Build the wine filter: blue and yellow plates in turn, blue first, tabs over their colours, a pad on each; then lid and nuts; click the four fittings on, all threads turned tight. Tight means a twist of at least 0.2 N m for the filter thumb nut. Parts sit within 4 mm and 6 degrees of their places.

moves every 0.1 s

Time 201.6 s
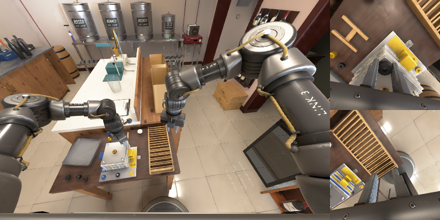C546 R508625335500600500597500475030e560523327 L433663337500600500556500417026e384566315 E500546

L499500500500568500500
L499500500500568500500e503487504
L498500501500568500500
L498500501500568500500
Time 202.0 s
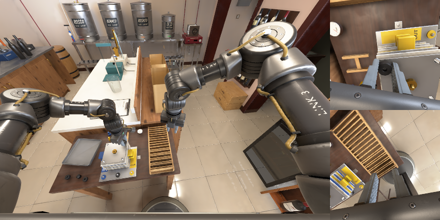C546 R508625335500600500597500475030e560523327 L433663337500600500470500405026e385562317 E500546

L498500501500568500500
L498500501500568500500e505488504
L499500502500568500500
L499500502500568500500
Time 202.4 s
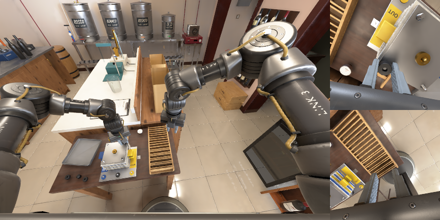C546 R508625335500600500597500475030e560523327 L433663337500600500406500465026e387558318 E500546

L499500502500567500500e501495501
L499500502500567500500
L499500502500568500500e502497501
L499500502500568500500e500499500
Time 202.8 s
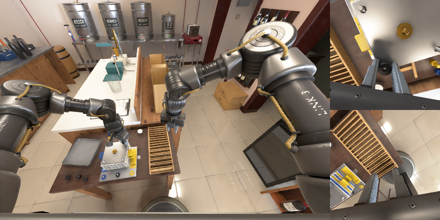C546 R508625335500600500597500474030e560524327 L433664337500600500414500551026e388557319 E500546

L500500502500568500500
L500500502500568500500e498501499
L500500502500567500500
L500500501500567500500e500501500
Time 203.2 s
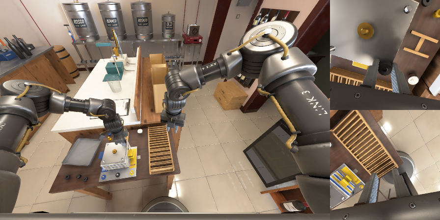C546 R508625335500600500597500475030e560523327 L433663337500600500487500599026e388556319 E500546

L500500501500568500500e500500500
L500500501500567500500
L500500501500563500510
L500500501500543500500
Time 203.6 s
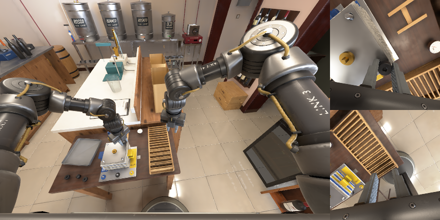C546 R508624335500600500597500475030e560523327 L433663337500600500567500574033e389555319 E500546

L500500500500516500500
L500500500500482500500
L500499500500455500500
L500500500500441500500
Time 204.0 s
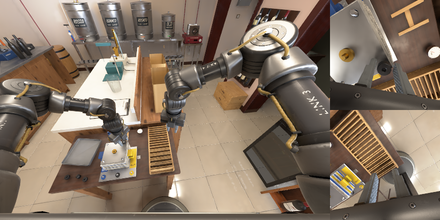C546 R508624335500600500597500475030e560523327 L433663337500600500542500591036e388555319 E500546

L501500499500437500500
L501500499500437500500
L500500500500437500500e495509496
L500500500500437500500
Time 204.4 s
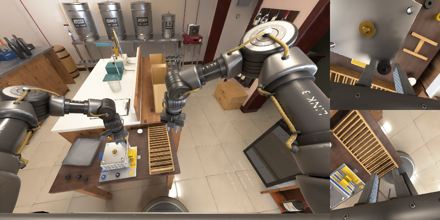C546 R508625335500600500597500474030e560523327 L433663337500600500459500591036e386560317 E500546

L500500500500437500500
L500500499500437500500e497509497
L500500500501437500500
L500500500501437500500
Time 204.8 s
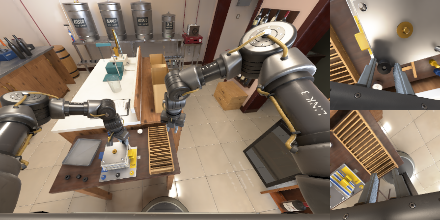C546 R508625335500600500597500475030e560523327 L433663337500600500404500529036e385564316 E500546

L500500500500437500500
L500500500500438500500
L500500500500437500500e499507498
L500500500500438500500
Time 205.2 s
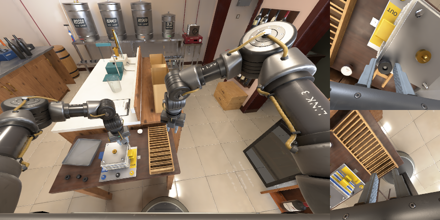C546 R508625335500600500597500475030e560523327 L433663337500600500415500448036e383568314 E500546

L500500499499437500500
L501500499499437500500e499506498
L500499500500437500500e501498501
L500500500500438500500
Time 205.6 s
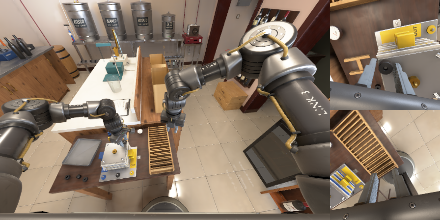C546 R508625335500600500597500475030e560523327 L433663337500600500483500401036e383569313 E500546

L500500500500437500500e501502500
L500500500500437500500e501498501
L501499500500437500500
L500500499500437500500e501502500
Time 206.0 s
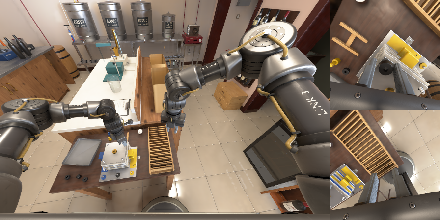C546 R508625335500600500597500475030e560523327 L433663337500600500563500422036e383569313 E500546

L500500499500440500464e501498501
L500500500500459500500
L500499500500485500500
L500500500500519500500e501494502
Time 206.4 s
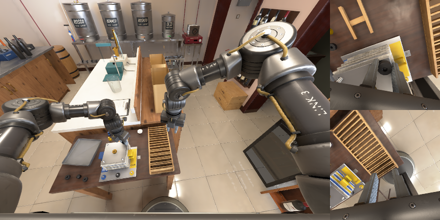C546 R508625335500600500597500475030e560523327 L433663337500600500590500456025e383569314 E500546

L499500501500545500500
L499500501500559500500
L499500501500563500500
L499500501500563500500e503488504
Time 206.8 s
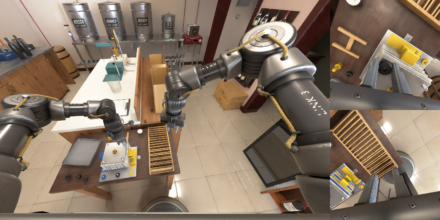C546 R508625335500600500597500475030e560523327 L433664337500600500534500406025e384566315 E500546

L499500501500564500500
L499500501500563500500
L499500501500564500500
L499500501500564500500
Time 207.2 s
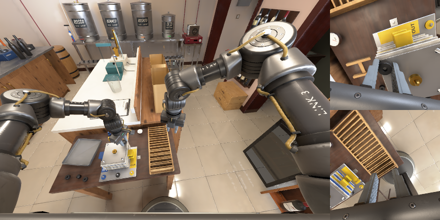C546 R508625335500600500597500475030e560523327 L433664337500600500453500412025e385562316 E500546

L499500501500564500500e504487504
L499500501500564500500
L499500501500564500500
L499500501500564500500
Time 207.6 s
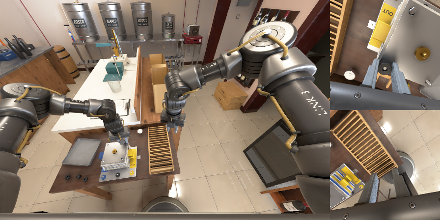C546 R508625335500600500597500475030e560523327 L433663337500600500403500477025e387558318 E500546

L499500501500564500500
L499500501500563500500e502498501
L499500501500563500500
L500500501500564500500e498501499
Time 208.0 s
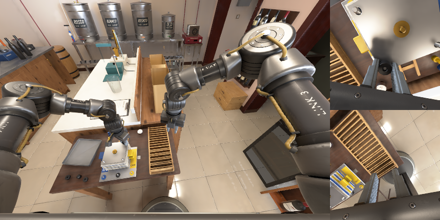C546 R508626335500600500597500475030e560524327 L433664337500600500418500557025e388557318 E500546

L500500501500565500500
L500500501500564500500e500501500
L500500501500564500500e498499499
L500500501500563500500
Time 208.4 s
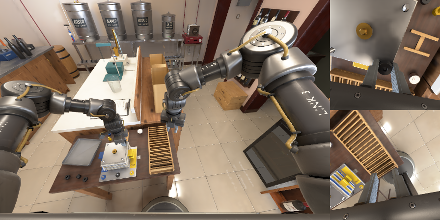C546 R508625335500600500597500475030e560523327 L433663337500600500489500599025e388557319 E500546

L500500501500563499500e499502499
L500500501500556500500
L499500501500548500500
L500500501500533500500
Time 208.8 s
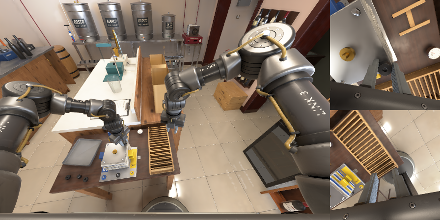C546 R508626335500600500597500475030e560524327 L433664337500600500555500584026e388557319 E500546

L501500500500519500500
L501500500500512500500
L501500500500510500500
L500500500500510500500
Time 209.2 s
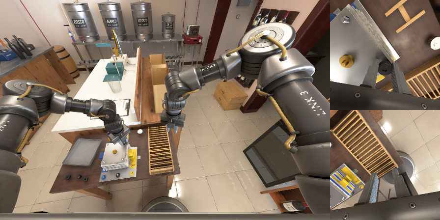C546 R508626335500600500597500475030e560524327 L433664337500600500567500574025e389556319 E500546

L500500500500509500500
hold
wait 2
L500500500500501500513
L499499499500499500500
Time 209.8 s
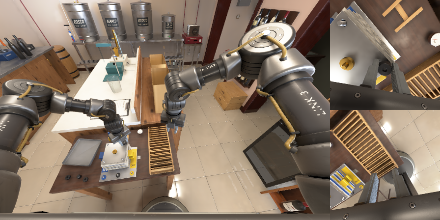C546 R508626335500600500597500475030e560524327 L433664337500600500571500570025e389556319 E500546

L496491497500494500500
L490482492500486500507
L478481482500470500500
L465487472500455500500
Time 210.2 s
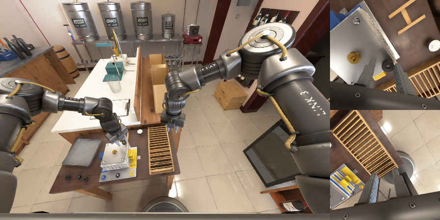C546 R508626334500600499597500475030e560524326 L429659334500600500557500582036e383553315 E500546

L457491466500445500500
L456493465500443500500
L458496466500442500500e457499461
L459498467500442500500
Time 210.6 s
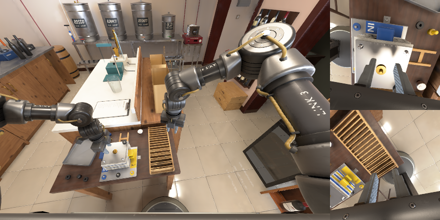C546 R508626335500600500597500475030e561524327 L413656321500600500485500599036e366553302 E500546

L461501468499442500500
L461504468499443500500
L463512470500444500500
L465520472500443500500
